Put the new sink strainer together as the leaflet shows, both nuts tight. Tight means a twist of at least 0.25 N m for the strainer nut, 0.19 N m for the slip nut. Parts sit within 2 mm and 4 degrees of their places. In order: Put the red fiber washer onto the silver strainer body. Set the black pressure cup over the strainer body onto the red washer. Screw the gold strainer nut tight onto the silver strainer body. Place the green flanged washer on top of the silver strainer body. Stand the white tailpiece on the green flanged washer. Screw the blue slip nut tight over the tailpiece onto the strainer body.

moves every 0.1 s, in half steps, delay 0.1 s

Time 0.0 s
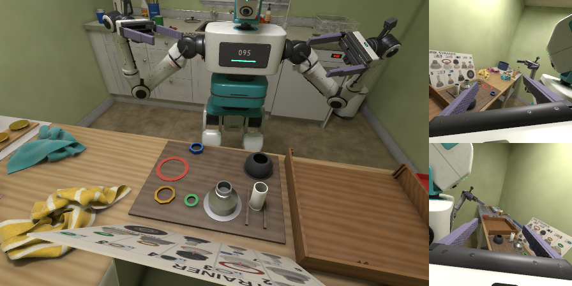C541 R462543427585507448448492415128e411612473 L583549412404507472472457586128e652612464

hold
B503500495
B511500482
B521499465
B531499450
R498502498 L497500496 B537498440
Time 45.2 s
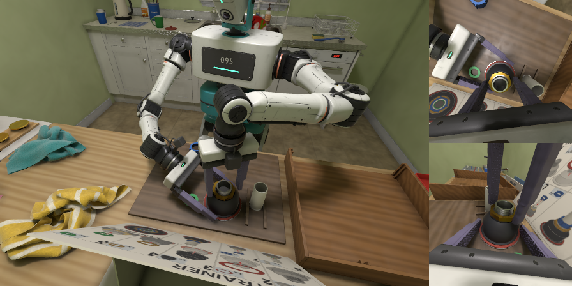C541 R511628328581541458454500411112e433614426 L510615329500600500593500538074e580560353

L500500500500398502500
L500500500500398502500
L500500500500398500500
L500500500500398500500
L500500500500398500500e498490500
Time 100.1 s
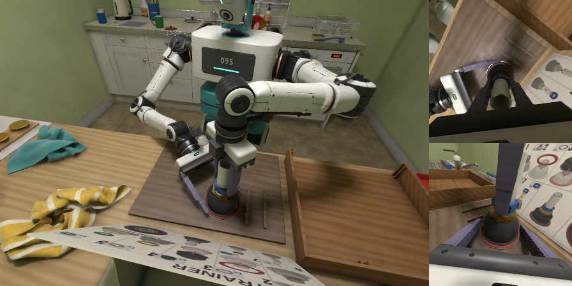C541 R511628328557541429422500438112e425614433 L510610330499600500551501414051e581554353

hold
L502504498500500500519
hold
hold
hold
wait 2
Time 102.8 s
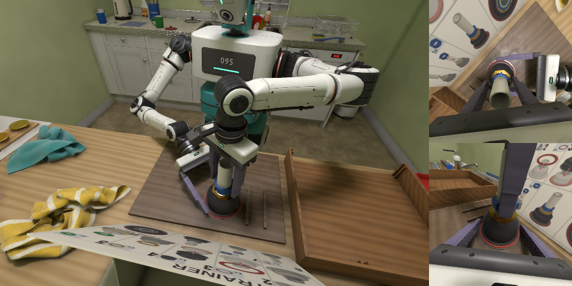C541 R511628328557541429422500438112e425615433 L510610330500600500426500567070e580547355

L498500500500394500500
L500500500500394500500
L500500498500396500500
L500500498500396500500
L500500500500396500500
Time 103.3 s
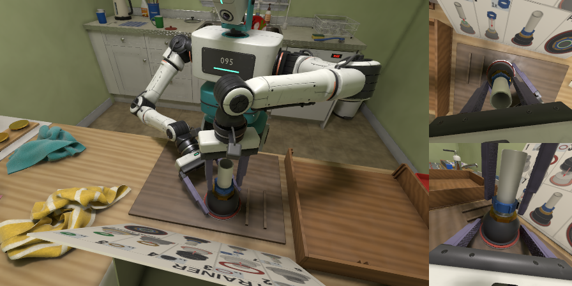C541 R511628328557541429422500438112e425615433 L509610330500600500404500473070e580544355

L498500502500396500500
L498500500500420500500e497486505
L500500498500462500500
hold
hold
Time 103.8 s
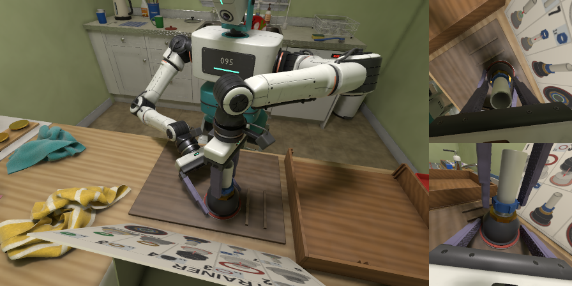C541 R511628328557541429422500438112e425615433 L509610330500600500450500414070e580541356

L500500500500500500475
hold
hold
hold
hold
R498506500
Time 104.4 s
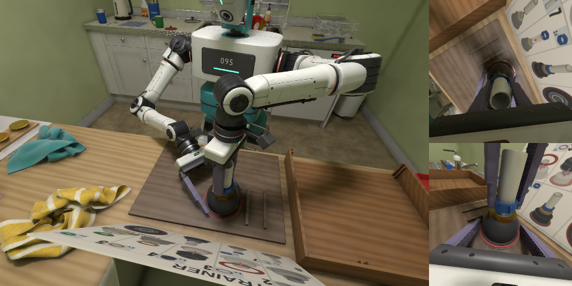C541 R511628328557541429422500438112e425615432 L509610330500600500450500413050e580541356

L500502500502526500500
L500502500500568500492
L500502502500596500500
L500502502500604500500
L500502500500606500500
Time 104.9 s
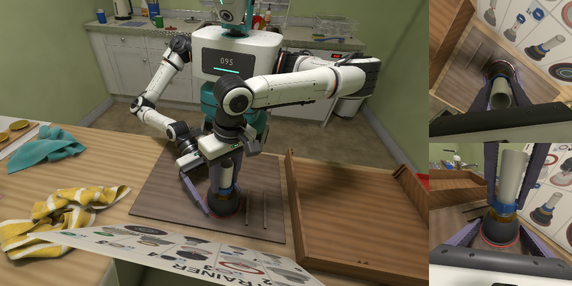C541 R511628328557541429422500438112e425615433 L509610330500600500412500452050e580543356

L500502500500606500500
L500502500500606500500
L500502500500606500500e500504498
L500502500500606500500
L500502500500608500500
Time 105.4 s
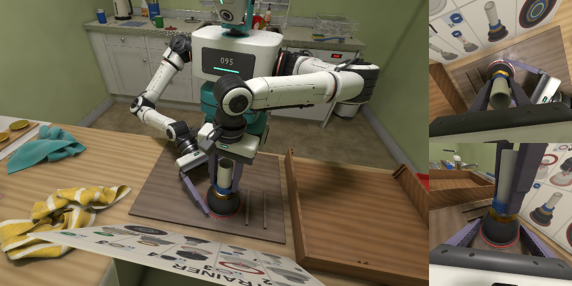C541 R511628328557541429422500438112e425615433 L509610330500600500413500549050e580546355

L500502500500608500500
L500502500500606500500
L500502500500606500500
L500502500500606500500
L500502500500606500500
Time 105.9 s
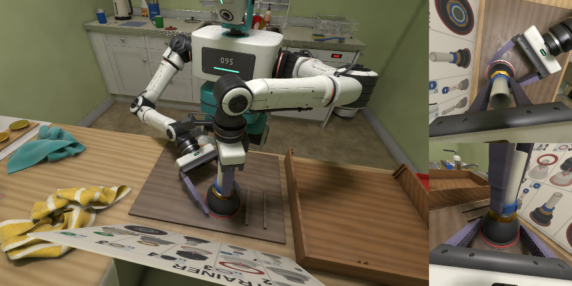C541 R511628328557541429422500438112e425614433 L509610330500600500497500600050e580549354

L500502500502606500500
L500502502502606500500e500502500
L500502502500606500500
L500502502502606500500
L500502502502606500500
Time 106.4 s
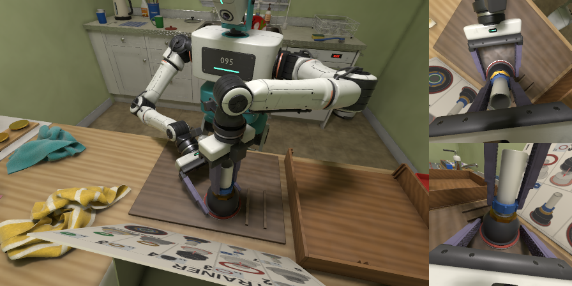C541 R511628328557541429422500438112e425615433 L509610330500600500583500555050e580550354

L500502502500606500500
L500502502502606500500
L500502502502606500500
L500502502500606500500
L500502502500606500500
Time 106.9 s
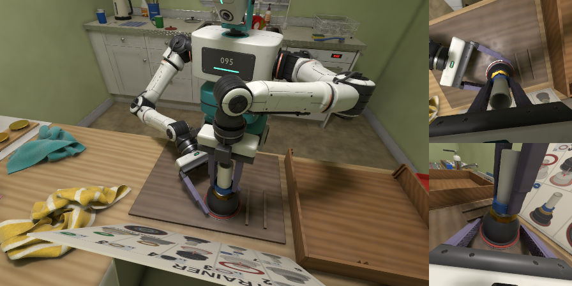C541 R511628328557541429422500438112e425615433 L509610330500600500591500458050e580553353

L500502502502608500500e500500500
L500502502502582500500
L500500502500538500500
hold
hold
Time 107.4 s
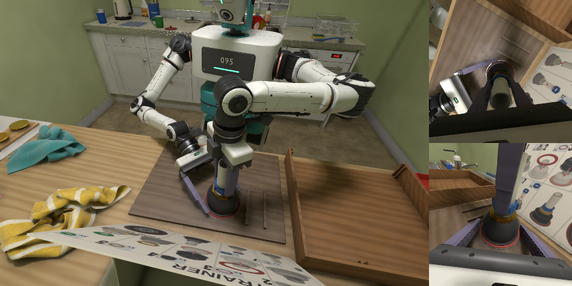C541 R511628328557541429422500438112e425614433 L509610330500600499544500410050e580553353

L500500500502500500520
hold
hold
hold
hold
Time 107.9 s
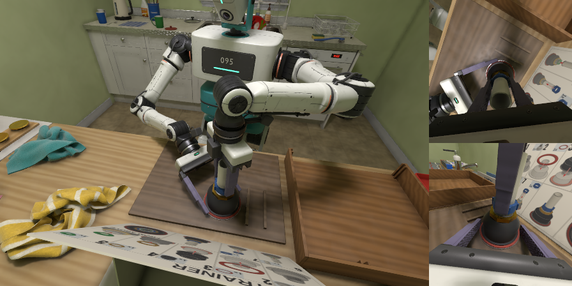C541 R511628328557541429422500438112e425614433 L509610330500600500544500410060e580553353

hold
L500502500500492500500
L500502500500456500500
L502500500500416500500
L502500500500398500500
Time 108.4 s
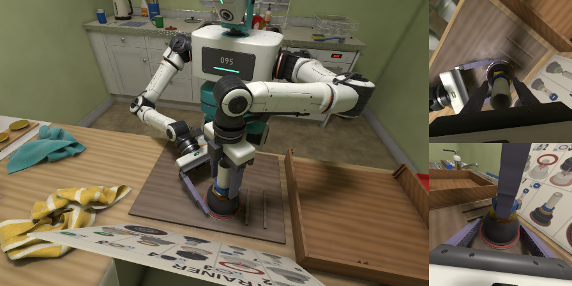C541 R511628328557541429422500438112e425614433 L509610330500600500564500423070e580553353

L500500500500394500500
L500500498500394500500
L500500498500396500500
L500500500500396500500e500488502
L500500500500396500500
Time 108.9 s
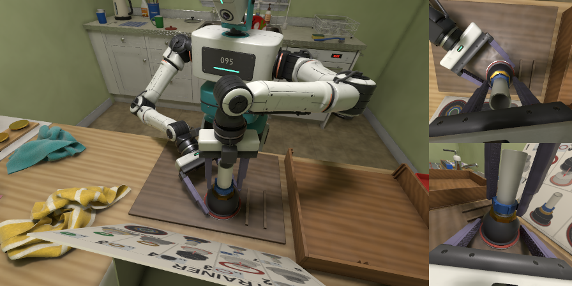C541 R511628328557541429422500438112e425614433 L509610330500600500599500513070e580553353

L500500500500396500500
L500502500500394502500
L500502498500394500500
L500500498502396500500
L498500500500396500500e503488504
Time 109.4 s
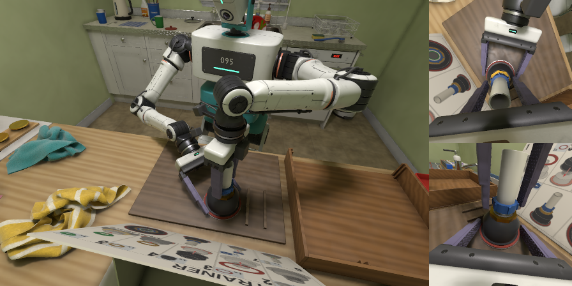C541 R511628328557541429422500438112e425614433 L509610330500600500542500591070e580550354

L500500500500396500500
L500500500500396500500
L500500500500396500500
L500500500500396500500
L500500498500394500500
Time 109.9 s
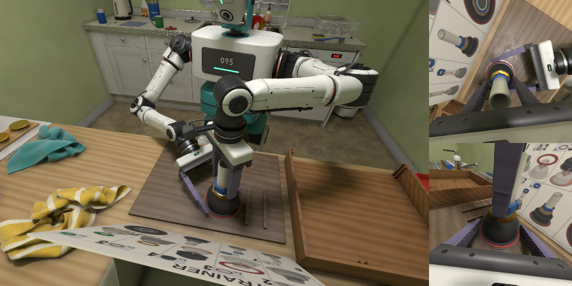C541 R511628328557541429422500438112e425614433 L509610330500600500446500584070e580548354

L500500498500394500500e501486504
L500500500500396500500
L500500500500396500500
L500502500500396500500
L500502500500396500500
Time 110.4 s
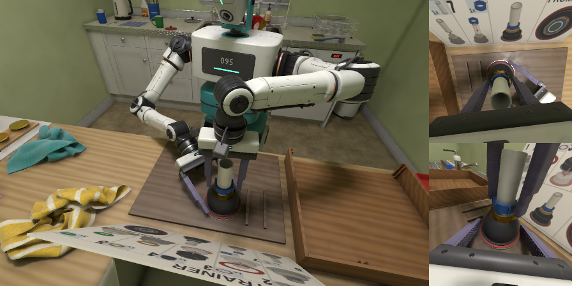C541 R511628328557541429422500438112e425615433 L509610330500600500400500499070e580545355

L500500500500396500500
L500500500500394500500
L500500500502402500500e497484505
L500500500502440500500
L500500498
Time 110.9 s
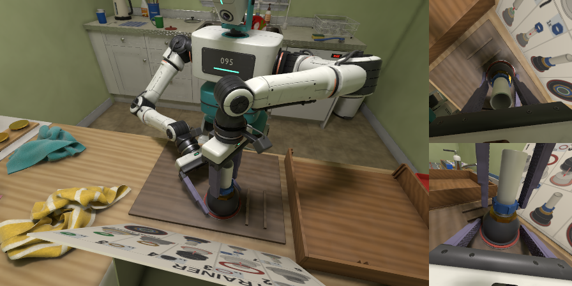C541 R511628328557541429422500438112e425615433 L509610330500600500441500419070e580542356

hold
L500502500500500500475
hold
hold
hold
hold
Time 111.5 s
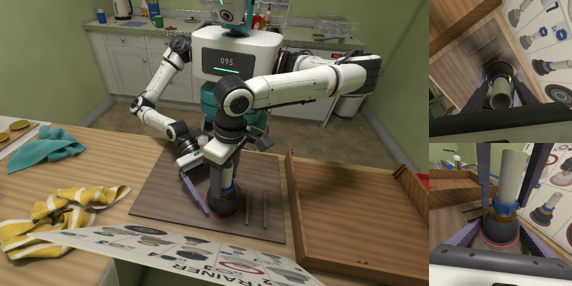C541 R511628328557541429422500438112e425615433 L509610330500600500444500417070e580542356

hold
hold
hold
L500500500500508498500
L500500500500544498500
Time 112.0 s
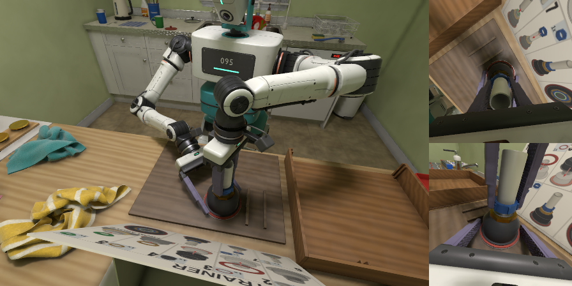C541 R511628328557541429422500438112e425615432 L509610330499600500444500417050e580542356

L500500500500584500490
L500500500500602500500
L500500500500604500500
L500500500500604500500
L500500500500606500500
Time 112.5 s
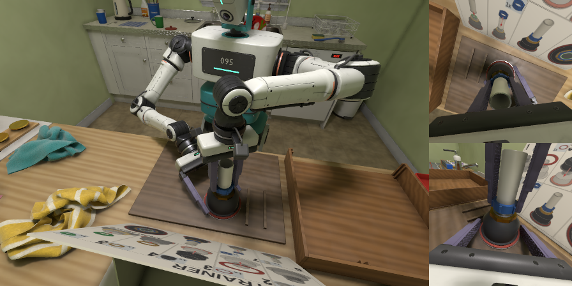C541 R511628328557541429422500438112e425615433 L509610330500600500403500476050e580545355

L500500500502606500500
L500500500500604500500
L500500500500604500500e504504499
L500500500502606500500
L500500500500606500500
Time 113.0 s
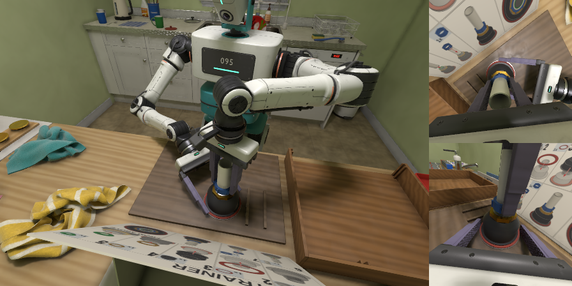C541 R511628328557541429422500438112e425614433 L509610330500600500428500569050e580547355

L500500500500604500500
L500500500502604500500
L500500500502606500500
L500500500502606500500
L500500500502604500500
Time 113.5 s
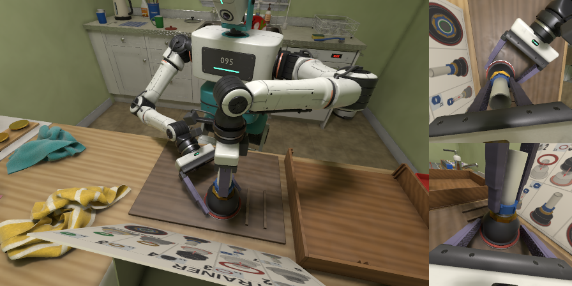C541 R511628328557541429422500438112e425614433 L509611330500600500520500598050e580550354

L500500500502604500500e498500500
L500500500502604500500
L500500502500606500500
L500500502500606500500
L500500500502604500500
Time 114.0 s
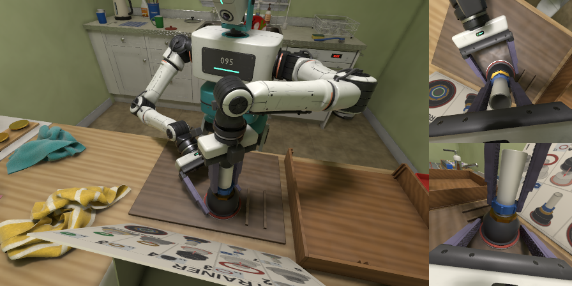C541 R511628328557541429422500438112e425615433 L509611330500600499593501535050e580551354

L500500500502604500500
L500500500500606500500
L500500502500606500500
L500500502500604500500
L500500500500598500500e500500500
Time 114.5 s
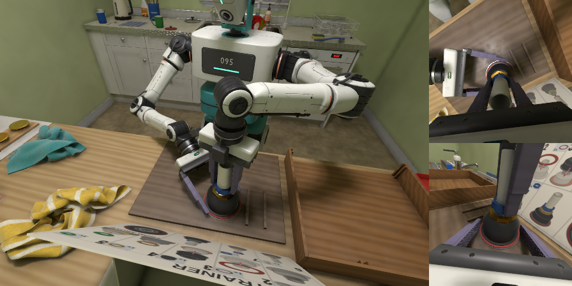C541 R511628328557541429422500438112e425615433 L509611330500600500580500440050e580554353

L500500500500562500500
hold
hold
hold
L500500500500500500520
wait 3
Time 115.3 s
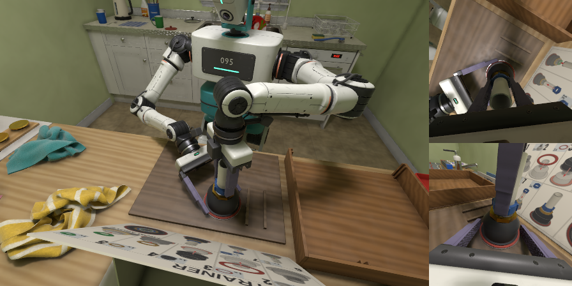C541 R511628328557541429422500438112e425614433 L509611330500600500544500410050e580554353

hold
hold
L500500500500476500500
L500500500500434500500
L500500500500408500500
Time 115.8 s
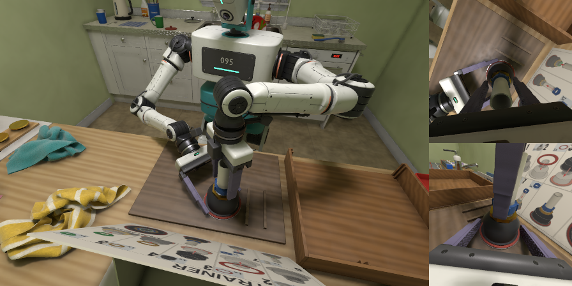C541 R511628328557541429422500438112e425614433 L509611330500600500551500414070e580554353

L502500500500400500500
L502502500502398500500
L500502498502398500500e500490502
L498500498500398500500
L498500500500398500500
